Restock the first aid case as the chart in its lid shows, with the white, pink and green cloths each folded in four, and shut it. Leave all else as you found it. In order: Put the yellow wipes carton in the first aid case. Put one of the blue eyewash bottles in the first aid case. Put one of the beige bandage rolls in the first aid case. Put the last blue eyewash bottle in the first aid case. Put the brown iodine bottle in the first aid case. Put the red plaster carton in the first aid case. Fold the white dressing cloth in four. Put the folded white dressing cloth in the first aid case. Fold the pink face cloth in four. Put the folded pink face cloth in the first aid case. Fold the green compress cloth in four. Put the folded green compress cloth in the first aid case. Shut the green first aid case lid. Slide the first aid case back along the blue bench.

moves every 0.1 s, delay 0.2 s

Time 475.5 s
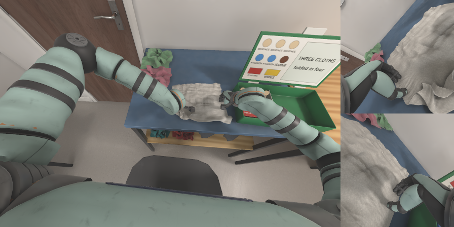C562 R570626332500600500502500600026t513520604i518559605m503559605e621586255 L508626331500600500500500400026t513480604i518442605m503442605e444544319 E506554

Rt500505500i500494500m500495500 Lt500496500i500504500m500504500
Rt500504500i500495500m500495500 Lt500496500i500504500m500504500
Rt500505500i500494500m500495500 Li500504500m500504500
Rt500505500i500494500m500495500 Lt500496500i500504500m500504500
Rt500505500i500494500m500495500 Lt500496500i500504500m500504500
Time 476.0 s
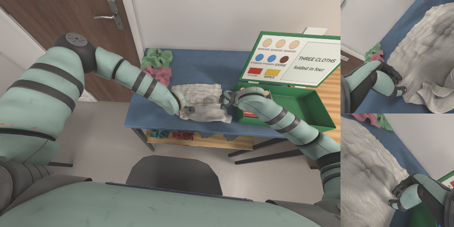C562 R570626332500600500502500600013t513526605i517551606m503552605e621586255 L507626331500600499500499400015t513475604i518447605m503447605e444544319 E506554

Rt500505500i500494500m500495500 L500502499t500496500i500504500m500504500
Rt500505500i500494499m500495500 Lt500496500i500504500m500504500
Rt500505500i500493499m500495500 Lt500496500i500504500m500504500
Rt500506500i500494498m500495500 L499501500t500496500i500504500m500504500
Rt500501500i500498500m500494500 Lt500496500i500504500m500504500
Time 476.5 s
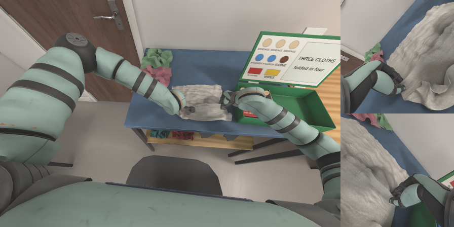C562 R570626333500600500502500600000t513532605i518544606m503545605e621586255 L508626331500600499500499400005t512471604i518453605m503453605e444544319 E506554

Rt500507498i499494498m500497499 Lt500495500i500504500m500505500
Rt502518493i498487495m501494497 Lt500495500i500505499m500505500
Rt503528487i498481491m501492494 Lt500499500i500506499m500505500
Rt504531485i498479490m501490494 Lt501491497m500503498
Lt502480493i498513495m501506497
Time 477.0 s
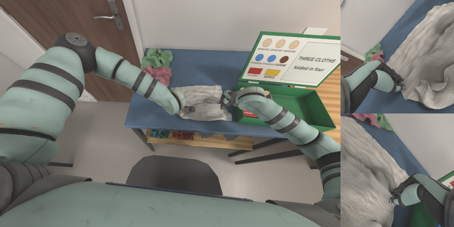C562 R570626333500600499502501600000t513532605i517544606m504542606e621586255 L508626331500600499500499400000t512469606i518457606m503458606e444544319 E506554

Lt503470486i497518491m501509494
Lt504468485i498519490
hold
hold
hold
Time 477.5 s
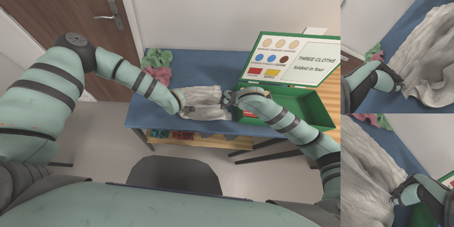C562 R570626333500600499502501600000t513532605i518543606m503542606e621586255 L508626331500600499500499400000t513468605i518458606m506458606e444544319 E506554

hold
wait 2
R499497499 L499497500
R499491498 L499491500501501500500
R499483498 L499483500501502499500
R499477496 L498477499500502499500
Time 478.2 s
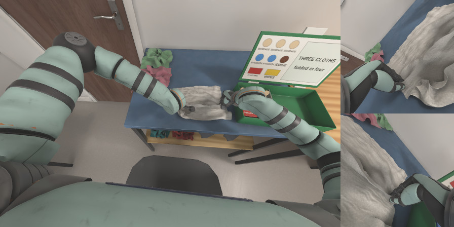C562 R570625332500600499502501600000t513533605i518543606m503539604e621586255 L507625331500600499499499400000t513467605i518458606m507458606e444544318 E506554

R497473495 L498474498499503500500
R497472494498499500500 L498474498498503500500
R497473493496499499500 L498474498497503500500
R497474492496499500500 L497474498496503500500
R497474490496499500500 L496474497496503501500
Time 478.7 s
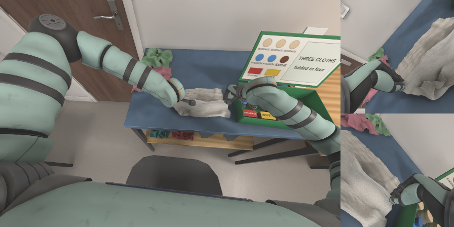C562 R569613330500600497501503600000t513533605i518543606m503539604e623580257 L507613331500600498494498400000t513467605i518458606m507458606e440535318 E506554

R496474489496499500500 L497474496496503501500
R496474488496498500500 L497474495496503500500
R496475487495498500500 L497475495496503500500
R496476486494499500500 L496476493495504501500
R496477486493499499500 L496477492494504501500
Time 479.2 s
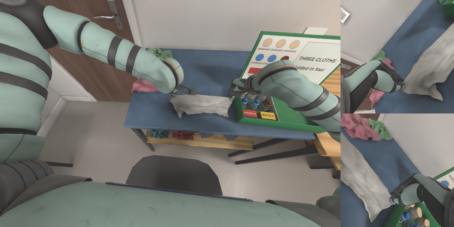C562 R568599324500600490498510599000t513533605i518543606m503539604e626570261 L506599329499600490488490401000t513467605i518458606m507458606e434525316 E506554

R496477485493499499500 L496478490493503501500
R496478484494499500500 L497479488493503501500
R496481485495499500500 L497481488495503501500
R497485487495499500500 L497485489496503501500
R497489491496499500500 L497489491496502501500
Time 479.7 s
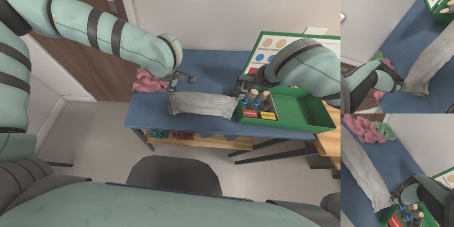C562 R566587316501598479497521598000t513534605i518543606m503539604e628556263 L504587323497598479482479404000t513467605i518458606m507458606e430517312 E506554

R497492494497499500500 L498492494
R499495496
Re499504501 L499498499
hold
hold
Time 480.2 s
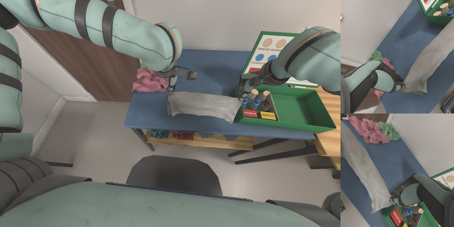C562 R565583312502596474495526596000t513534605i518543606m503539604e629551264 L503583320495597475480475405000t513467605i518458606m507458606e428514311 E506554

hold
hold
hold
hold
hold
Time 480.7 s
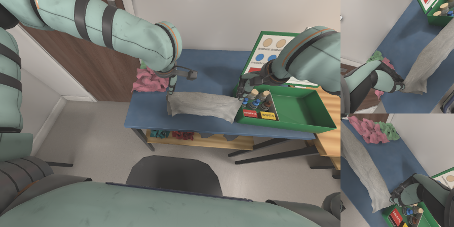C562 R565583312502596474495526596000t513534605i518543606m503539604e629552264 L503583320495597475480475405000t513467605i518458606m507458606e428514311 E506554

hold
hold
hold
R498499498 L499499498499500500500
R498500493499501500500 L498500493498500500500
R497501488497501500500 L497502487497500501500
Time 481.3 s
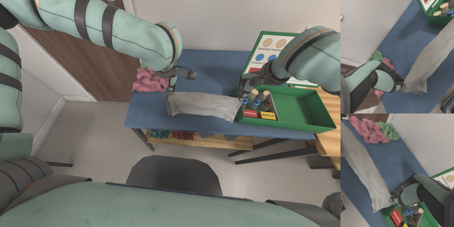C562 R565583312502596474495526596000t513534605i518543606m503539604e628552264 L503583320495597475480475405000t513467605i518458606m507458606e428514311 E506554

R497503486495502500500 L497504485495499501500
R497506487494502500500 L498507486493499501500
R498510494495501500500 L499512493495500501500
R499513502498501500500 L499515502
R501515509501501500500 L500515510501500500500
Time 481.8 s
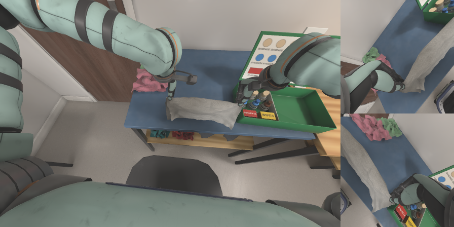C562 R564585307501595468498532595000t513534605i518543606m503539604e629550264 L502585314494594468481467407000t513467605i518458606m507458606e429514311 E506554

R501514514503500500500 L501514514502500500500
R501511517503500500500 L501511517503500499500
R502508519503500500500e494517505 L501507519503500499500
R502506520503500500500e493516506 L501506520503500499500
R501505520503500500500e493514506 L502506520503500499500
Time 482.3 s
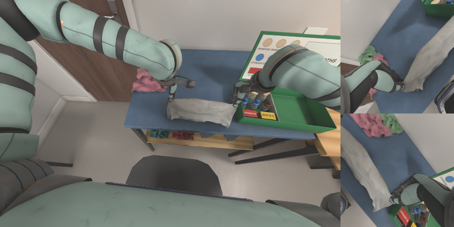C562 R565593312500595468499532595000t513534605i518543606m503539604e627557265 L503594320494595469481468407000t513467605i518458606m507458606e430521314 E506554

R501506519503500499500e492513507 L502506520503499499500
R502507519503500499500 L502507519503500500500
R502508519503500500500 L501508518502500500500
R501508518 L501508518502500499500
R501509518502500500500 L502509518502500499500
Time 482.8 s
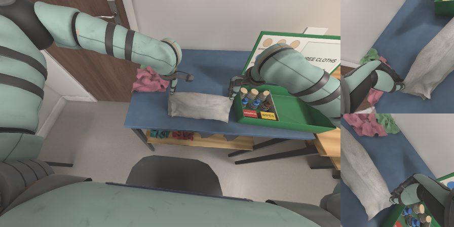C562 R566598324501596472499528596000t513534605i518543606m503539604e624564268 L505598332494596473481472406000t513467605i518458606m507458606e431526315 E506554

R501510518 L502510518502500499500
R502511517502500500500 L501511517502500499500
R502511516 L501512516502500500500
R501512515502500499500 L501512516
R501513515 L501513516
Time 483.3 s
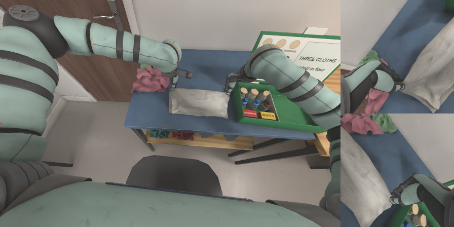C562 R568604335500597475498525597000t513534605i518543606m503539604e620570271 L506604342495597475481475405000t513467605i518458606m507458606e433532316 E506554

R501513515502500500500 L501514515502500499500
R501513515 L501514514
R501514514 L501514513
R501515513502500500500 L501515513502500500500
R501516512 L501516513
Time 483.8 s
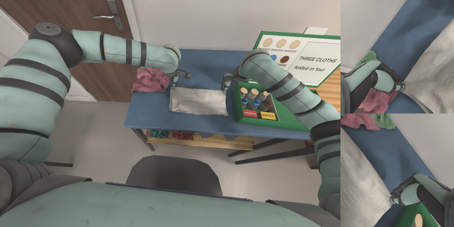C562 R569612344500597477499523597000t513534605i518543606m503539604e615576273 L507612351496597477481477405000t513467605i518458606m507458606e436540317 E506554

R501515511e488512503 L501516512
R500513510e489511504 L501513510501500499500
R500511508 L500511507
R500508505 L500508504
R499504503 L500504502
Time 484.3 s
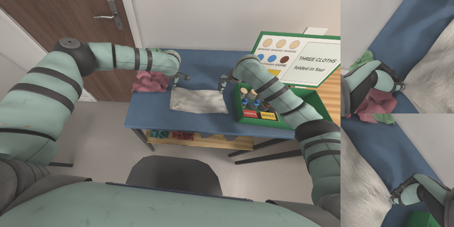C562 R570621351500598478498522598000t513534605i518543606m503539604e610581275 L508622359496598479481478404000t513467605i518458606m507458606e440547318 E506554

R499501500501500500500 L499502501
R500499499
hold
hold
R499498499
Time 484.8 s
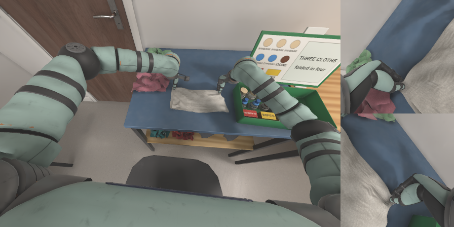C563 R570624353500598479498521598000t513534605i518543606m503539604e608582275 L508625361496598479481479404000t513467605i518458606m507458606e441550317 E506554

Rm501493496 Lt503471485i497519490
R499498500t502520491i498487494m501498498 L500498500t502479490i498512494m497506496
R499498501t500503497i499501498m500508500 L500498501t501496497i499495500m497497498
R500498502t500491499i501511499m500512500 L500498501t500508499i499490499m498489499
R500497502t500488500i503513500m500514501 L499497502t501511500i499486500m499487500
R500497502t499487500i502511499m500514501 L499497502t500512501i500488500m499488501
R500496502t500494500i500505500m500507501 L500496502t500506501i500494501m499494501
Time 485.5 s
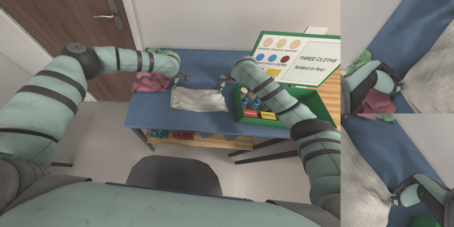C563 R570624354500598479498521598004t513532604i517549605m503547604e608582276 L508624361496598479481479404004t513469604i518452605m504452604e442550317 E506554

R499494501t500498500i499500500m500502501 L500495501t500502500i500499500m500498500
R499493500 L499493500
R499490499m500499500 L499490499m500501500
R499487498i500499500 L499488498
R499486496 L499486495
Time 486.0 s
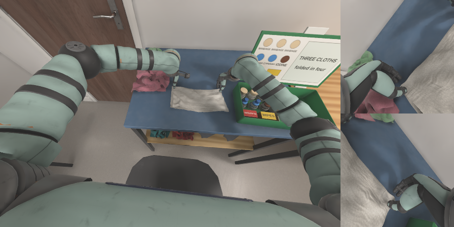C563 R570622355500598479498521598021t513522604i517556605m503556606e608581277 L508622363496598479481479404021t513477604i517444605m504444605e442549317 E506554

R499486494 L498486494
R499491495 L499491495
hold
hold
hold
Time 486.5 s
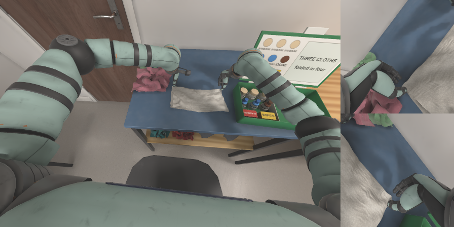C562 R570617353500598479498521598021t513522604i517556605m503556605e610579277 L508617361496598479481479404020t513477604i517444605m503445605e440545318 E506554

R498497499500497500500i500501500m500501500 L500497496501503500500t500501500i500499500m500499500
R496496498501494500500t500498500i500502500m500503500 L501496493501506500500t500502500i500498500m500497500
R494495497502491500500 L502495491501509499500
R493495497502488501500t500497500i500503500 L504494488502512499500t500503500i500498500m500497500
R493495498502486501500t500497500i500503500m500502500 L504494487502514499500t500503500i500497500m500497500
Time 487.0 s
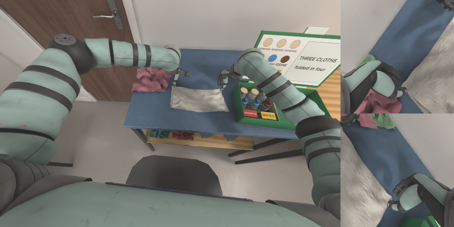C563 R569616353501598480492520598023t513522604i517557605m503557605e610579277 L509616359495598480475480405023t513478604i517443605m503443605e440545318 E506554

R492494498502485501500m500502500 L505494486502514499500e494498499
R491494498502485501500t500497500i500503500m500503500 L506495486502514499500t500503500i500497500m500497500e496498499
R490495498502485500500 L506495485502515499500e495500499
R490496498502485501500t500496500i500504500m500504500 L507496485501515498500t500504500i500496500m500497500e494502499
R490496498502485501500t500498500i500502500m500502500 L507496486501515498500t500503500i500498500
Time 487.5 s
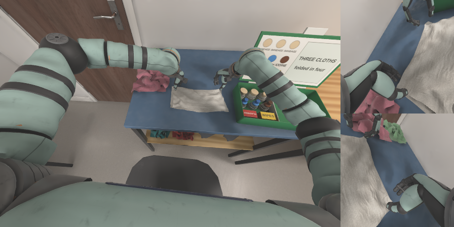C562 R565615353505599485466516593030t513518604i517561605m503561605e610579276 L512614353492599486450484415030t513482604i517439605m503439605e436544317 E506554

R490497498502484501500t500496500i500504500m500504500 L508496486502515499500t500504500i500496500m500496500
R490497498502484501500t500498500i500502500m500502500 L508496485502515499500t500502500i500498500m500498500
R490497498502485501500t500496500i500504500m500504500 L508497485502515499500t500504500i500496500m500496500
R489497498502486501500 L508498486502515498500
R489498498502486501500t500497500 L509499485501515498500
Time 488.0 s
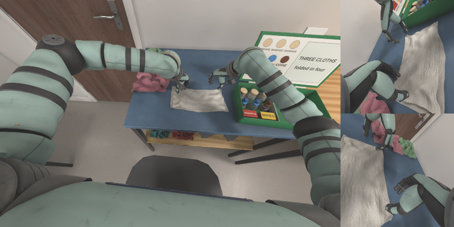C562 R560613352507599490439512579039t513514604i517565605m503565605e609580277 L516613345491599492427488432038t512486604i518435605m503435605e434545317 E506554

R489499498502486502500 L509499485500515498500
R489499498501487502500 L510499486500515497500
R489499498501487502500 L511499486501515497500
R488499498501487502500 L511500485501515498500
R488499499501487502500 L511500485500515498500
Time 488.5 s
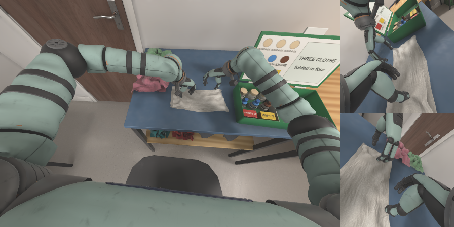C562 R554613352506600495421508560044t512511604i517567605m503568605e606580279 L522613338494600496411493456044t512489604i518433605m503432605e434547317 E506554

R487499499501486502500 L512500486500515498500
R487500498501486502500 L513500486501515498500
R487501498501487502500 L513501485501515497500
R487501499501488502500 L513501485500515497500
R488500499501489502500 L512501487500513498500
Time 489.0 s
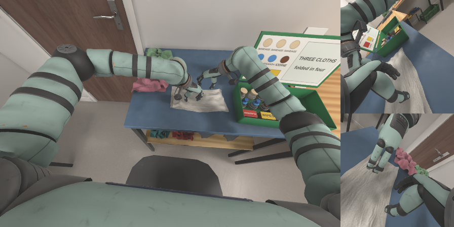C562 R547614352503600498407503538044t512511604i517567605m503568605e601581282 L529614331497600499401497484044t512489604i518433605m503432605e437551317 E506554

R490500499501491501500 L510501489501510498500
R493500498501493501500 L507501492501508499500
R495499499501495500500 L504500495500505499500
R497499499500498500500 L502499497500502499500
L500499498500501500500
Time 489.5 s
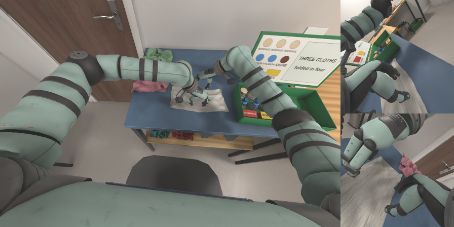C562 R542615352500600500402500521044t512511604i517567605m503568605e597582285 L535615325500600500400500504044t512489604i518433605m503432605e442555317 E506554

hold
hold
R498500499500499500500 L501501499
R497503499500497500500t500502500i500499500 L503504499t500499500i500501500m500501500
R496507499500496500500t500501500m500499500 L504507500500501500500
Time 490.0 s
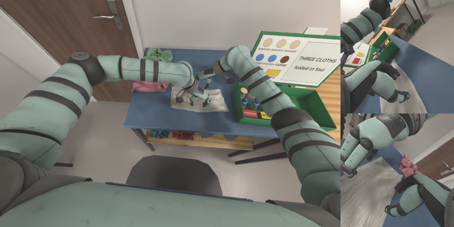C562 R542615352500600500402500519044t512511604i517567605m503568605e596582285 L536615325500600500400500506044t512489604i518433605m503432605e442556317 E506554

R496509499500495500500 L504509500500502500500
R496511499500494500500t500505500i500497500m500498500 L504510499500502500500t501494500i500503500m500501500
R496512499500495500500t500501500i500499500m500499500 L503511499t500499500i500501500m500501500
R498510499501497499500 L501510499500501500500
R498508499 L500508499
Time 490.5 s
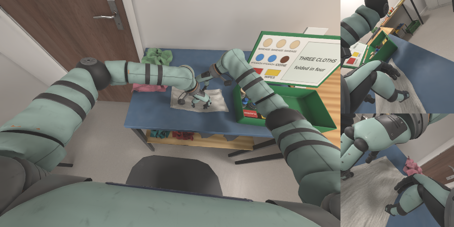C562 R540621352500600500401500510040t513514604i517566605m503566605e593583286 L538621325500600500400500508039t513486604i518435605m503433605e445559316 E506554

R499506498500500500500 L500506499
R499503498 L500504498
R500501499
L499499499
hold
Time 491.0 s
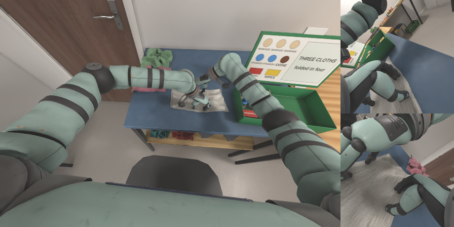C562 R539625352500600500400500509040t512513604i517566605m503566605e591585286 L539625325500600500400500509040t513487604i518434605m503434605e447563315 E506554

R499498499
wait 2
L499499499
R500500499 L499500499
R500501499 L500500499
R499501499 L500500499
R499501499 L499501499
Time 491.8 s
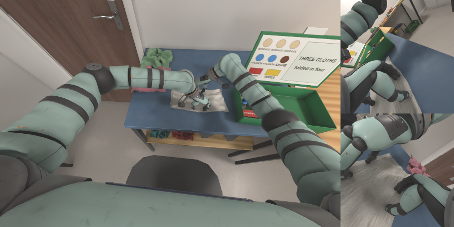C562 R540626352500600500400500509040t512513604i517566605m503566605e591585286 L539626325500600500400500509040t513487604i518434605m503434605e446563315 E506554

R500502499
hold
Lm501500500
hold
Ri501500500 Lt501501500
Lm500500501
Rt500505500i500495500m500495500 Lt501495500i500505500m500504500
Lt500495500
Ri500495500 Li500505500m500505500
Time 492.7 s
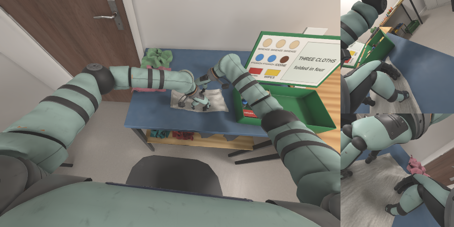C562 R540626353500600500400500509040t512513604i518566605m503566605e591585286 L539626326500600500400500509040t512487604i518434605m504434605e447563315 E506554

Rt500504500i500495500m500495500 Lt500496500i500505500m500504500
Rt500504500i500495500m500495500 Lt500496500i500505500m500504500
Ri500495500m500495500 Li500505500m500504500
Rt500504500i500495500m500495500 Lt500496500i500505500m500504500
Rt501504500i500495500m500495500 Lt500496500i500505500m500504500
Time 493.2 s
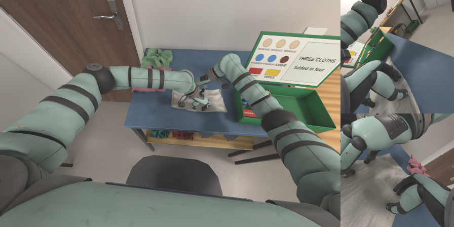C562 R540626353500600500400500509030t512517604i518560605m503559605e591585286 L539626326500600500400500509029t512482604i517441605m504440605e447563316 E506554

R500501499t501505500i500495500m500495500 Lt501496500i500505500m500504500
Rt500505500i500495500m500495500 Lt501495500i500506500m500504501
R500502499t500505500i500495500m500495500 Li500506500m500504501
Rt500505500i500495500m500495500 Lt500495500i500506500m500504500
Rt500505500i500495500m500495500 Lt500495500i500506500m500505500
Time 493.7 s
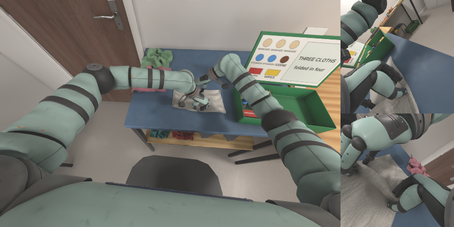C562 R540626353500600500400500509018t513522605i518553605m503552605e591585286 L539626326500600500400500509018t512478604i517449606m504446605e447563315 E506554

Rt500505500i500495500m500495500 Lt500495500i500506500m500505500
Rt500506500i500494500m500495500 Lt500495500i500506499m500505500
Rt500507500i500494500m500494500 Lt500495500i500507498m500505500
R500502499t500502500i500493499m500494500 Lt500494500m500505500
R500502499i500493498m500493499 Lt500493500m500505500
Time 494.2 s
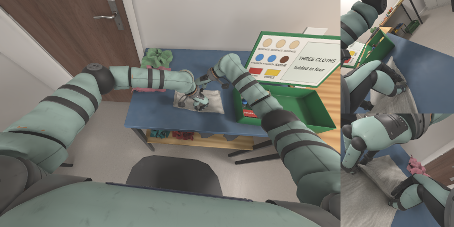C562 R540626353500600500400500509008t512526605i518547606m503546606e591585287 L539626326500600500400500509005t512473605i518456606m504453605e447563316 E506554

Rt501516495i499490496m501495497 L500502500t501498499m500505500
Rt503527490i498485493m501492495 Lt501496499i500501500m500502500
Rt504535483i497480489m501490493 L499501500t502483494i499507497m500505497
Rt504533484 Lt503472489i498514493m500507495
Lt504465483i497519490m501510494
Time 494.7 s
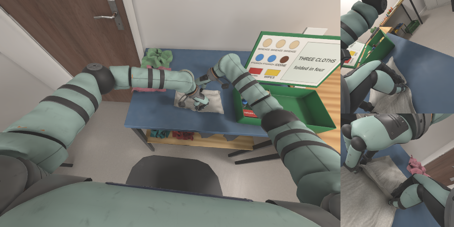C562 R540626353500600500400500509000t513528605i518541605m503541606e591585287 L539625326500600500400500509001t512472606i518460605m504458606e447563316 E506554

R500502499 L499501499
hold
hold
L499502499
hold
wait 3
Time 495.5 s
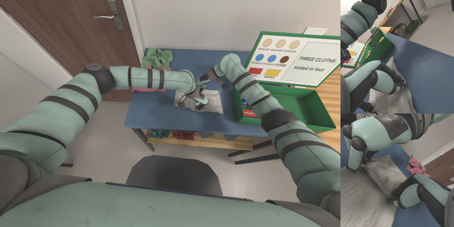C562 R540626353500600500400500509000t513529605i518541605m505542606e591585286 L539626326500600500400500509000t511468605i518460605m502459604e447563316 E506554

R500499499 L500499499
R500496499 L500495499
R500491499 L499491499
R500487498 L499487499
R499485498 L499485498
R499484498 L500485498
R499485499 L500486499
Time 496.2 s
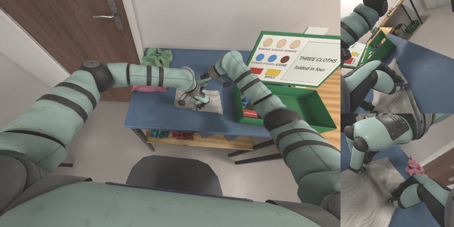C563 R540622352500600500400500509000t513529605i518541605m505543606e592584286 L538622325500600500400500509000t511468605i518460605m502459604e446561315 E506554

R499488499 L499489499
R500492499 L499492499
R500494499 L499494499
R499496499 L499496499
hold
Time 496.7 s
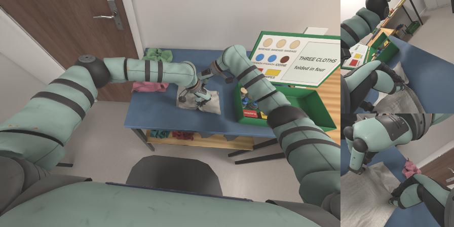C562 R540616352500600500400500509000t513529605i518541605m505543606e593581287 L539616325500600500400500509000t511468605i518460605m502459604e445557316 E506554

R499498499
hold
L500498498
R499494499 L499494498
R499488498 L499489499
R500483498500501500500 L499483499
R500479499 L498479498
